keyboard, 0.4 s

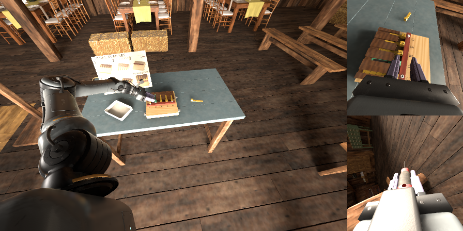R 268 585 -739, 44 65 -63, -56 74 37, 32. L -155 649 655, 78 62 14, 17 0 -99, 30. Head 64 53. Camera 750, 0 80 61, 100 0 0

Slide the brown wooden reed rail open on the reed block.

R> x31 L> d22 f10 w3 e1
